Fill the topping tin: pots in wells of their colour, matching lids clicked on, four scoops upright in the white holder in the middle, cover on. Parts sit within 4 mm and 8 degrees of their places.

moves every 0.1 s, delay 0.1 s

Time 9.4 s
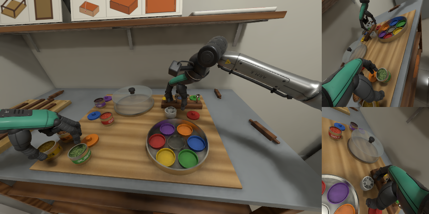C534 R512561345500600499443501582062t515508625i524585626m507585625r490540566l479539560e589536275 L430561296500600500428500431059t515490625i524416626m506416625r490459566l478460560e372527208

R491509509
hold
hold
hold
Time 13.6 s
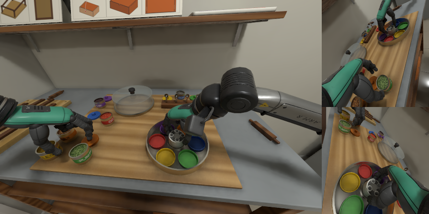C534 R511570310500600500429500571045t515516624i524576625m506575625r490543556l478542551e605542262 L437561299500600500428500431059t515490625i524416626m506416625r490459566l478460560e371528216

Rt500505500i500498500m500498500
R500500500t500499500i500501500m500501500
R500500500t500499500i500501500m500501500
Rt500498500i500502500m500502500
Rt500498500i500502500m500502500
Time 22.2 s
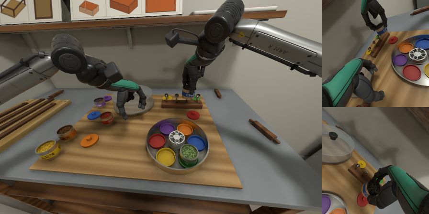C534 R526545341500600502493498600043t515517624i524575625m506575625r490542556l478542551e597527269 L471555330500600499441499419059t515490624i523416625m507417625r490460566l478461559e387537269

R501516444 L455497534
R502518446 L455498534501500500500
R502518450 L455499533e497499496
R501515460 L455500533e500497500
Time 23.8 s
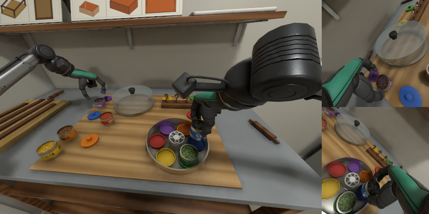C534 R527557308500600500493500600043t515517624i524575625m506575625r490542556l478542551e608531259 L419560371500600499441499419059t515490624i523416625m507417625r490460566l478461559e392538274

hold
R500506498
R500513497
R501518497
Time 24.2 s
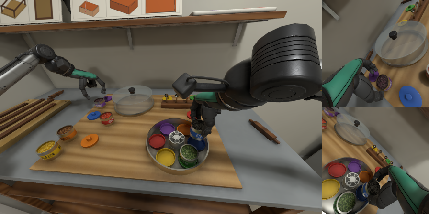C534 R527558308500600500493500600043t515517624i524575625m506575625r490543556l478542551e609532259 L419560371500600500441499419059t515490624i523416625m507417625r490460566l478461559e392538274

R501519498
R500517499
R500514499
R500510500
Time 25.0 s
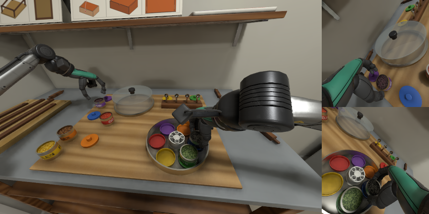C534 R527568307500600500493500600044t515516625i524576625m506575625r490543556l478542551e610536257 L419560371500600500441499419059t515490624i523416625m507417625r490460566l478461559e392538274

Rt500498500i500502500m500502500
Rt500498500i500502500m500502500
Rt500496500i500504500m500504500r500499501l500499501
Rt500498500r500500503
Rr500499504l501498505 L500501500t500497500i500503500m500503500
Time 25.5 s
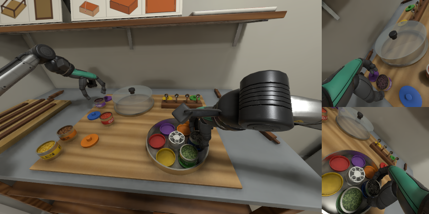C534 R527568307500600500493500600053t515512625i524580625m506580625r490542557l478541551e610536258 L419560371500600500441499419059t515490624i523416625m507417625r490460566l478461559e392538274

Rm500501500r500498507l501499503 L500507500t500495500i500505500m500505500
Rl501499506 L501514500t500495500i500505500
Rr500499504 L501517500501499500500t500496500i500505500m500505500
Rr500500502l500499504 L501515501t500496500i500505500m500505500
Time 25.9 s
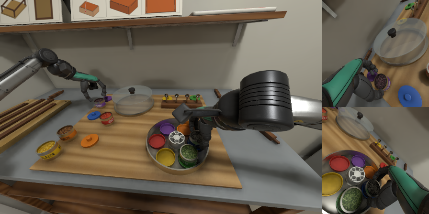C534 R527568307500600500493500600054t514512625i524580625m506581625r490540564l479540557e610536258 L419564371500600500441499419050t515485624i523421625m507421625r490460566l478461559e392539274

Rr500500502 L500512500t500496500i500505500m500505500e497501497
Rt501501500 L500508500t500496500i500505500m500505500
Li500501500m500501500
L500503499t501488498i500505499m499505498r500500498l501500499
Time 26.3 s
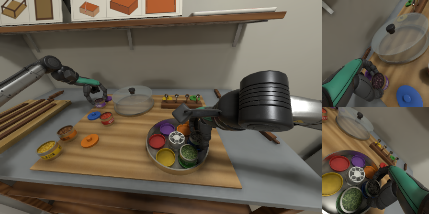C534 R527568307500600500493500600054t515512625i524580625m506581625r490540566l478539559e610536258 L419568372500600501442500419044t515484625i524425625m507426625r490460566l478461559e391541273

Lt502479496i499508499m499508498r500500497l501500497
Lt502478495i499510498m500509497
R500498500 L500500500t502478495i499512498m500511497r500500497
R500492500 L500491500r500500497l501500498
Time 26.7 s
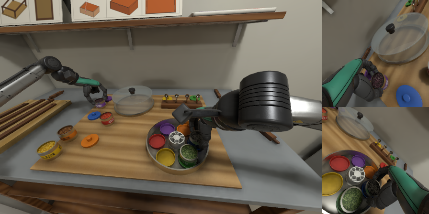C534 R527568307500600500493500600053t515513625i524580625m506581625r490540566l478539559e610536258 L419569372500600501442500419042t515482624i524425625m506426625r490460563l479461556e390541273

R503484499500499500500t500503500i500497500m500497500 L502480499500501500500l501499498
R513478497500498500500t500508500i500491500m500491500 L510466495500502499500r500500497l500500498
R525476495500497500500t500512500i500488500m500488500 L519460489l500500498
R536475494500495500500t500511500i500493500m500493500 L531461483500503500500r500499497l500500498
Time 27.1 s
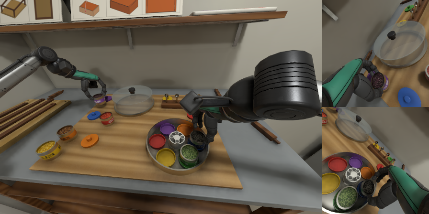C534 R531561307500600500491500600043t515517625i524575625m506575626r490540566l478539559e611534256 L422559370500600500440500420042t515482624i524425625m506426625r490460560l479460554e391538273

R544476493500494500500t500505499i499498499m500497499 L539469479500503500500
R549478492500494500500t499500500i499498500m500498500 L544479477499503500500
R549480491499494500500t499500500i500499500m500499500 L547485475499503500500i498512498r500499499l500499499e499495499
R548482492499495500500t500508498i500496499m500496499r500500499l501500499 L549490474
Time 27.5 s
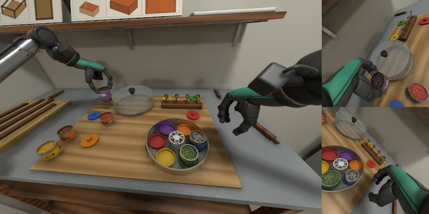C534 R551551303500600500482500598030t515524624i523569625m506569625r490540566l478539559e623532234 L440547360500600500437500422042t515482624i524425625m506426625r490459557l479460552e391535273

R544484493500495500500t500502500i500499500m500498500r500500501l501500500 L548495474500502500500
R535488494500496500500t501504499i500498500m500498499r499500500 L548498474500503499500r499499499l500499499
R525492495t501509498i499495500m500495499r500500498l500501498 L549501474499503499500
R513496498500499499500t501500500i500501500m500499500r500500499l500500501 L549503474499503500500
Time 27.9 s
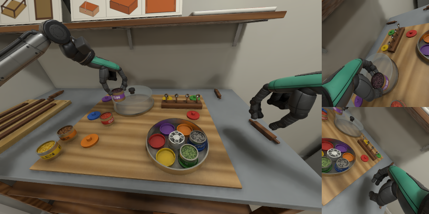C534 R565546301499600500476500597023t515529624i524567625m506566624r490540566l479539559e626532222 L457546350500600501435500424042t515482624i524425625m506426625r490458557l478459551e392535274

Rt500505499i500498499m500497499r500500499l500500499 L549505474499503500500e509498509
R500500500t499493502i501502501m500503501r500500502l500500501 L549506474500503500500
Rr500500501l500500501 L548507474500503499500
Rr500500501 L548508474500503499500
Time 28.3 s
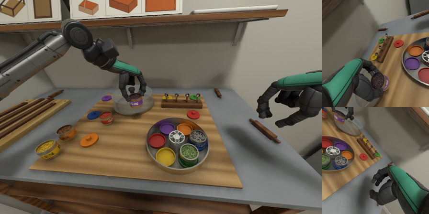C534 R567545300500600500475500597020t515530624i524566625m506565624r490540565l479539559e626531219 L478548339499600500432500427042t515482624i524425625m506426625r490458556l478458551e396534277

L548510474499503500500
L546512475
L542513478500502500500e520501513
L532512483500502499500e515500509
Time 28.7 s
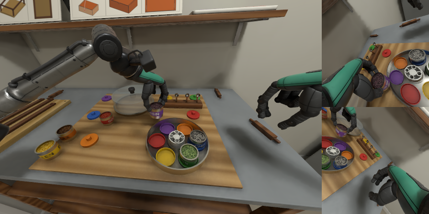C534 R567545300500600500476500597025t515527624i524566626m506567625r490540566l479539560e626531220 L497553328500600499429499429042t515482624i524425625m506426625r490458556l478458551e404535284

L522509488
L511506493
hold
hold
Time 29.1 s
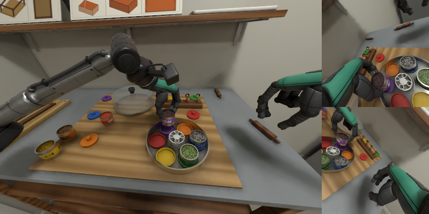C534 R567545300500600500476500597025t515527624i524566626m506567625r490540566l479539560e626531220 L505556324500600499428500430042t515482624i524425625m506426625r490458556l478458551e408536286

hold
L499505500
L498512500
L498517500
L499517501
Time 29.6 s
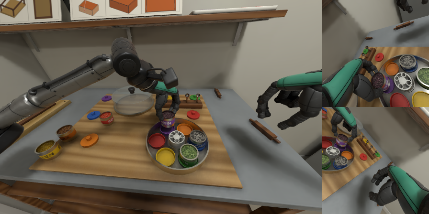C534 R567545300500600500476500597025t515527624i524566626m506567625r490540566l479539560e626532220 L505560324500600499428500430042t515482624i524425625m506426625r490458556l478458551e407538286

L499516501
L499513500
L500509499
L500506499t502484497i499509498m500508498r500499500
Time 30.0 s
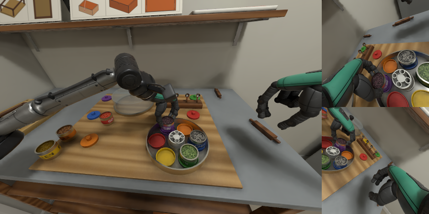C534 R567545300500600500476500597025t515527624i524566626m506567625r490540566l479539560e626531220 L504565324501600499428500430042t515482624i524425625m506426625r490458556l478458551e407540285

Lt500494500i500503500m500503500
L500499500t500501500i500499500m500499500r500501500
Lt500501500i500498500m500498500r500501500
Lt500501500i500498500m500498500
Lt500501500i500498500m500498500
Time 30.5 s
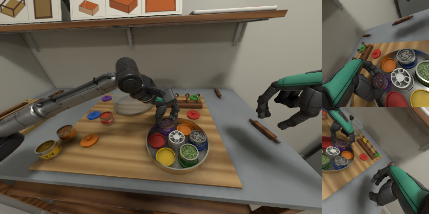C534 R567545300500600500476500597025t515527624i524566626m506567625r490540566l479539560e626531220 L504567324501600499428500430046t515485625i524423625m506424625r490458556l478458551e406541285

Lt500504500i500496500m500496500r500500501l500501501
Lm500496500r500502503
Lt500502500m500497500r500501506l501502505
L499496500l501501504
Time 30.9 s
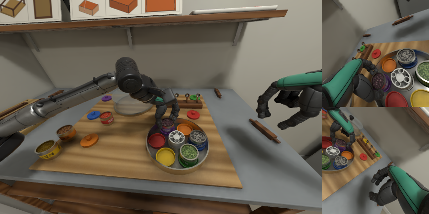C534 R567545300500600500476500597025t515527624i524566626m506567625r490540566l479539560e626531220 L504567324501600499428500430053t515488625i524419625m506420625r490460559l478460553e406541285

L499489500m500499500r500500503l501502504
L493483501500497500500t500503500i500497500m500496500r500500502l500501504
L483483503500494501500r500500502
L469486506500490501500t500502500r500500502
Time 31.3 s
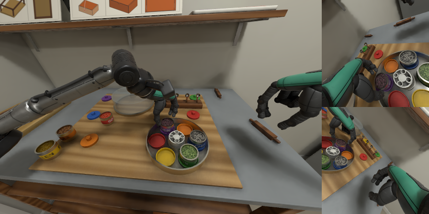C534 R567545300500600500476500597025t515527624i524566626m506567625r490540566l479539560e626531220 L501561325500600500431500428058t515490625i524417625m506417625r490460563l478462558e405539284

L457487509500486500500r500500502e474492482
L450490510500484500500r500500502e470492477
L447492511500484500500l501500501
L447495511500484501500
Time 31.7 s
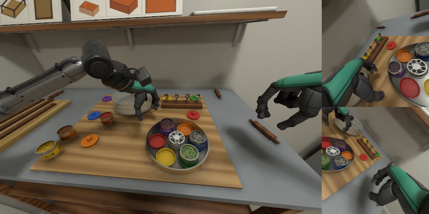C534 R567545300500600500476500597025t515527624i524566626m506567625r490540566l479539560e626532220 L485558329500600500446500416059t515490625i524416625m506416625r490460566l478461559e397537279

L447496511500484501500
L447497511500484501500
L446498512500484501500
L448501511500485501500
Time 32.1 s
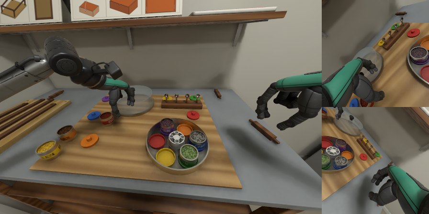C534 R567545300500600500476500597025t515527624i524566626m506567625r490540566l479539560e626532220 L462556334500600500466500406059t515490625i524416625m506416625r490460566l479461560e386536268

L451504510500485500500
L459507509500487500500
L471510506500490501500
L484509503500494501500
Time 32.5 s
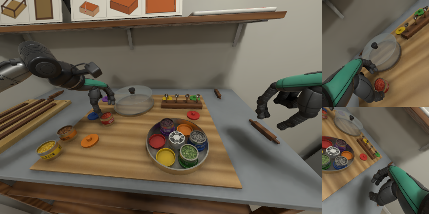C534 R567545300500600500476500597025t515527624i524566626m506567625r490540566l479539560e626532220 L443559338500600500487500401059t515490625i524416625m506416625r490460566l479461560e380537258

L493504501
hold
L500500500
hold
L501504500t500495500i500505500m500505500
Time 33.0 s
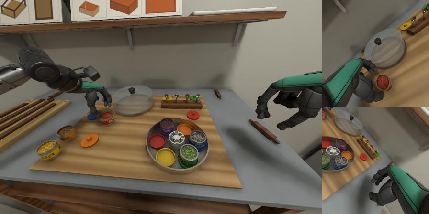C534 R567545300500600500476500597025t515527624i524566626m506567625r490540566l479539560e626532220 L441560339500600500489500401059t515490625i524416625m506416625r490460566l479461560e379537257

L501511500
L501516500500499500500i500505500m500505500
L500516500t500496500i500505500m500505500
L500514500t500496500i500505500m500505500
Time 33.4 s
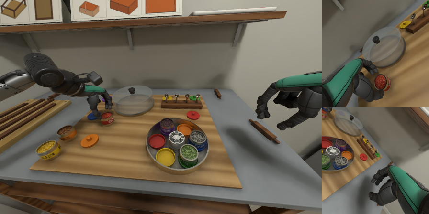C534 R567545300500600500476500597025t515527624i524566626m506567625r490540566l479539560e626532220 L441564339500600500490500401050t515486625i524421625m506420625r490460566l479461560e379538257

L500510500t500496500i500505500m500505500
L500506499t500501500i500501500m500505500e498497497
L500503499t500495500i500502500m500501500
Lt501486498i499506499m500504499r500500497l500499498
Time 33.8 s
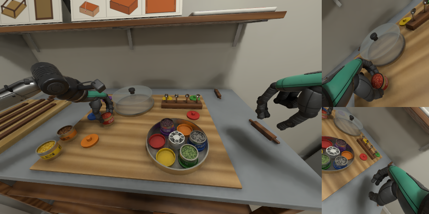C534 R567545300500600500476500597025t515527624i524566626m506567625r490540566l479539560e626532220 L441569339500600500490500400045t515485625i524425626m506425625r490460566l479461560e378538256

Lt502477495i499510498m500507497l501500497
Lt502477495i499510498m500509497r500500497l501500497
L501497500t502477495i499512498m500511497r500500497l501500497
L503490499r500500497
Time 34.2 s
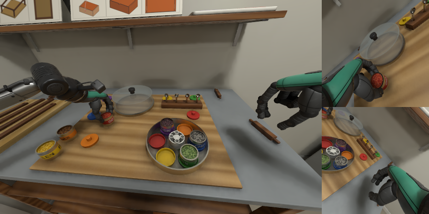C534 R567545300500600500476500597025t515527624i524566626m506567625r490540566l479539560e626532220 L441569339500600500490500401043t515483624i524425625m506425625r490460563l479461557e378537255

L511484495500499500500r500500497l500500498
L524482488500498500500r500500497l500500498
L536484482500497500500
L545487477500496500500r500499497l500499498
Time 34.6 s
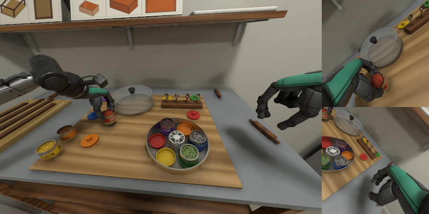C534 R567545300500600500476500597025t515527624i524566626m506567625r490540566l479539560e626532220 L448563335500600500492500400042t515483624i524425625m506425625r490460559l479461554e381537260

L550490475500495500500
L551492475500495500500e525496533
L551493475499496500500r500499499l500499499e529494534
L551494474499496500500e535494535
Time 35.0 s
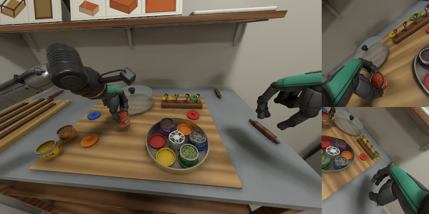C534 R567545300500600500476500597025t515527624i524566626m506567625r490540566l479539560e626532220 L465559326500600501498501400042t515483624i524425625m506425625r490459557l479460552e388536270

L550494474500496500500e540494534
L548495476500496500500r499499499l500499499e541487530
L541496479499496500500e536479522
L532497484e527477514
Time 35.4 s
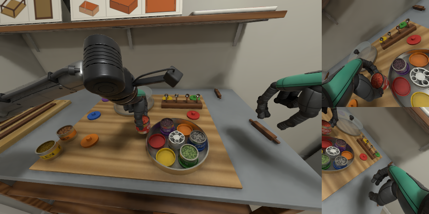C534 R567545300500600500476500597025t515527624i524566626m506567625r490540566l479539560e626532220 L486557316500600501504501400042t515483624i524425625m506425625r490458557l478459551e404533284

L519497490500499499500e516482506
L508499495
hold
hold
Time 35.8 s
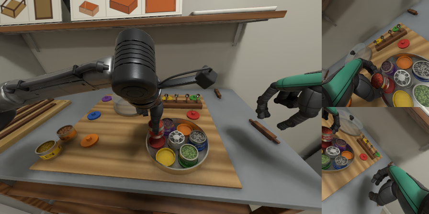C534 R567545300500600500476500597025t515527624i524566626m506567625r490540566l479539560e626532220 L495557311500600500507500400042t515483624i524425625m506425625r490458556l478458551e412526288

hold
L500506500e498496498
L499513499e496495497
L499518499e497499498
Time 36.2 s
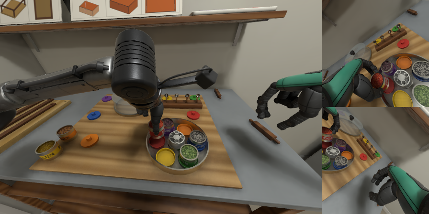C534 R567545300500600500476500597025t515527624i524566626m506567625r490540566l479539560e626532220 L495559311500600500507500400042t515483624i524425625m506425625r490458556l478458551e411525287

L499519499e497504499
L499516500
L500513499
L500510499
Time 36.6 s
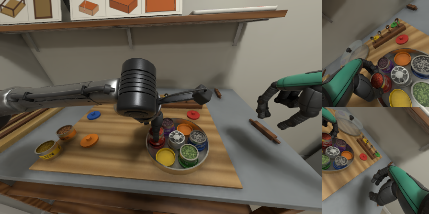C534 R567545300500600500476500597025t515527624i524566626m506567625r490540566l479539560e626532220 L494565311501600500506500400042t515483624i524425625m506425625r490458556l478458551e410526286

L500507500t501483497i498510498m500508498r500499500
Lt500494499i499503499m500503499r500499500
L500500500t500501500i500499500m500499500r500501500
Lt500501500i500498500m500498500r500501500
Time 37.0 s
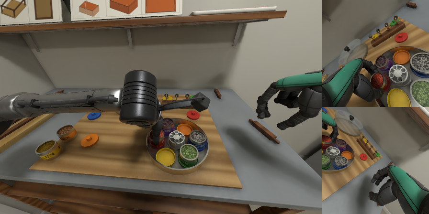C534 R567545300500600500476500597025t515527624i524566626m506567625r490540566l479539560e626532220 L495568311501600500506500400046t515485624i524424625m506424625r490458556l478458551e410527287

Lt500501500i500498500m500498500
Lt500502500i500498500m500498500
Lt500504500i500495500m500496500r500500501l500501501
Lt500503500i500496500r500502503
L499498500t500501500r500501506l500501504
L499492499r500501504l501502505
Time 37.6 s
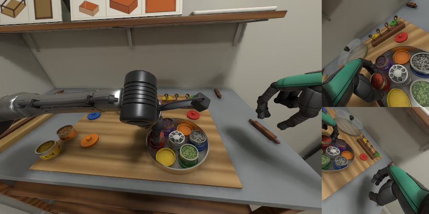C534 R567545300500600500476500597025t515527624i524566626m506567625r490540566l479539560e626532220 L495568311501600500506500400053t515488624i524420625m506420625r490459557l478459551e410527287

L497486499500501500500t500502500i500497500m500497500r500500503l501501506
L489485498500504501500m500496500r500500502l500500503
L477487497500509501500m500497500r500500502l500500503
L464490496500513500500r500500502
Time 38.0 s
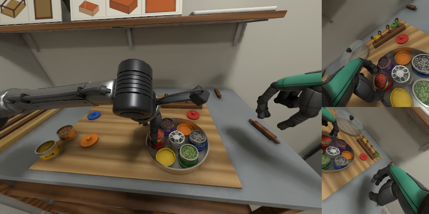C534 R567545300500600500476500597025t515527624i524566626m506567625r490540566l479539560e626532220 L493564310500600500504500400057t515490624i524417625m506417625r490460562l478461557e407526285

L454493495500516499500r500500502
L448495494500517500500r500500502l501500501e444508444
L447496494500518500500r500500502e450507436
L447496494500518500500
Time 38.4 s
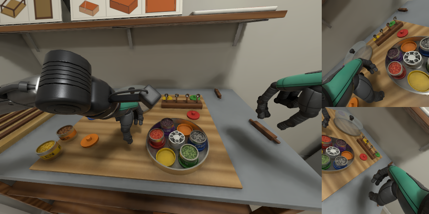C534 R567545300500600500476500597025t515527624i524566626m506567625r490540566l479539560e626532220 L475561309500600500483500401059t515490624i524416625m506416625r490460565l478461559e387529269

L447498494500518500500
L446498494500518500500
L446498494500519500500
L446499494500519500500
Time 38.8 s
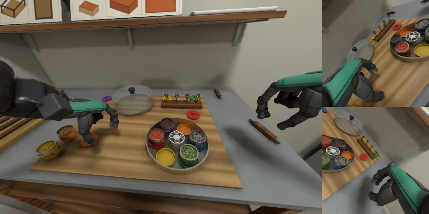C534 R567545300500600500476500597025t515527624i524566626m506567625r490540566l479539560e626532220 L453560306500600500458500409059t515490624i524416625m506416625r490460566l479461560e372532240

L446499495500518501500e496506453
L446500495500518501500
L447500494500519501500
L449501494500518500500
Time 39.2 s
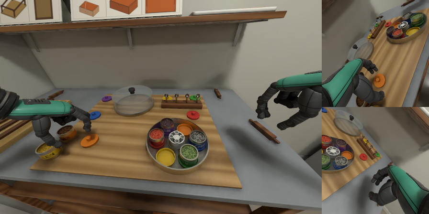C534 R567545300500600500476500597025t515527624i524566626m506567625r490540566l479539560e626532220 L431559305500600500436500423059t515490624i524416625m506416625r490460566l479461560e370534219

L454501495500516500500
L463501496500513501500
L474501497500509501500
L486501498500505501500
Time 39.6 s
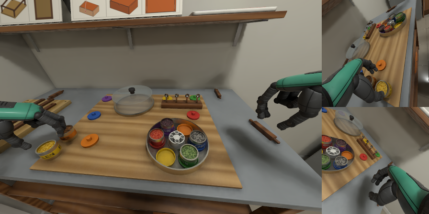C534 R567545300500600500476500597025t515527624i524566626m506567625r490540566l479539560e626532220 L411560303500600500419500441059t515490624i524416625m506416625r490460566l479461560e371535212

hold
hold
L501499500
hold
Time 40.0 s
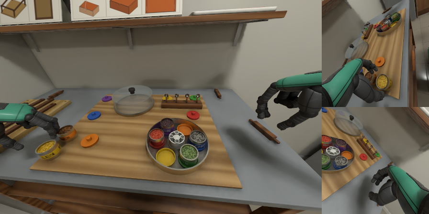C534 R567545300500600500476500597025t515527624i524566626m506567625r490540566l479539560e626532220 L409560302500600500417500444059t515490624i524416625m506416625r490460566l479461560e371535212

hold
hold
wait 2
L501507501t500495500i500505500m500505500
L502515501
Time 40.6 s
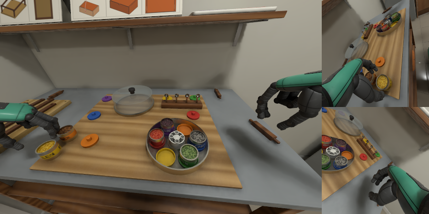C534 R567545300500600500476500597025t515527624i524566626m506567625r490540566l479539560e626532220 L409560302500600500417500444059t515490624i524416625m506416625r490460566l479461560e371535212

L501519501t500495500i500505500m500505500e500505497
L501516501t500496500i500505500m500505500e500505498
L501512500500501499500t500496500i500505500m500505500e500502498
L500510499t500496500i500505500m500505500e501499500
